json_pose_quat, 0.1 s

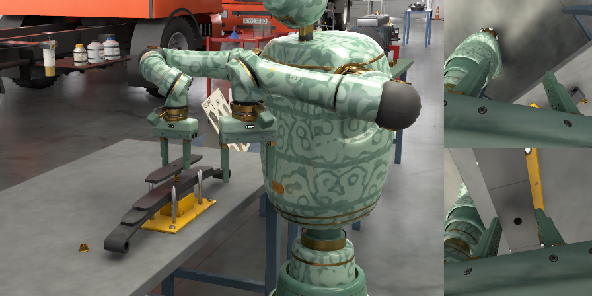R 390 -130 143, 1 0 -100, 64 -77 0, 50. L 407 292 227, -2 -1 -100, 95 -31 -1, 79. Base. Camera 1042 1431 619, -44 -86 -25, -89 45 0
{"right": {"position": [0.390, -0.130, 0.143], "rotation": [0.000, 0.940, 0.342, 0.005], "gripper": 0.050}, "left": {"position": [0.407, 0.292, 0.227], "rotation": [0.002, -0.810, -0.587, 0.008], "gripper": 0.079}, "base": [0.000, 0.000, 0.000]}

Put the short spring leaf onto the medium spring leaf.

{"right": {"position": [0.389, -0.129, 0.135], "rotation": [0.000, 0.940, 0.342, 0.004], "gripper": 0.040}, "left": {"position": [0.407, 0.292, 0.228]}}
